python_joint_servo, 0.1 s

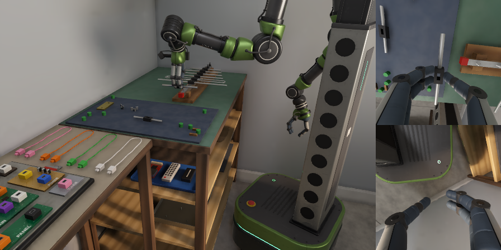R joints 0 -22 57 0 -69 0, 103 -221 554, 12 0 -99, 99 0 12, 30, tips 0 -24 146, 12 23 147, -12 23 147. L joints 39 1 106 42 -113 90, 407 399 914, 0 0 -100, 40 -92 0, 13, tips 0 16 145, 12 -14 146, -12 -14 146. Torso joints 705. Base. Camera -360 1245 1260, 59 -69 -42, -76 -65 0
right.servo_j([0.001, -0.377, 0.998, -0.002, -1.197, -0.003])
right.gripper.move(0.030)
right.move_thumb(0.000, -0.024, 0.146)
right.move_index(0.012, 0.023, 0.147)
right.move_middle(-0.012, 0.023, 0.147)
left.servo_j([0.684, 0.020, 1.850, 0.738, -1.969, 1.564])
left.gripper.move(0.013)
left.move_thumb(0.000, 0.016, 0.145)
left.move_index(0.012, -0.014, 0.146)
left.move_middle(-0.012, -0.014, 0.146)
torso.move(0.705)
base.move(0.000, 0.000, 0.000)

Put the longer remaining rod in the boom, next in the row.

right.servo_j([0.003, -0.377, 0.997, -0.003, -1.197, -0.004])
left.servo_j([0.669, 0.018, 1.854, 0.738, -1.960, 1.576])
left.gripper.move(0.001)
left.move_thumb(0.000, 0.007, 0.142)
left.move_index(0.012, -0.006, 0.143)
left.move_middle(-0.012, -0.005, 0.143)
